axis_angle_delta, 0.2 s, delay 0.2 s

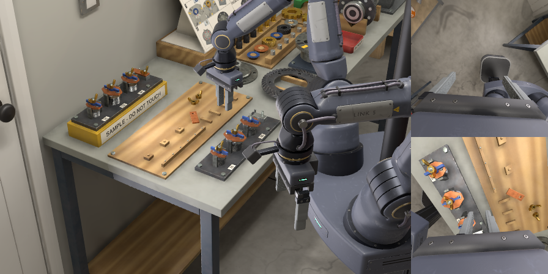R 309 -403 116, 0 1 -100, 45 -89 -1, 27. L 342 285 309, 0 0 -100, 0 -100 0, 110. Base. Camera 718 1267 1210, -17 -80 -58, -98 21 -1

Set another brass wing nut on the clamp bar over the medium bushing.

right position: 1.7 -10.9 -0.6; rotation: 0.00 -0.03 1.00 11.0; gripper: 2.7
left position: 0.0 0.0 0.0
base: 0.0 0.0 0.0
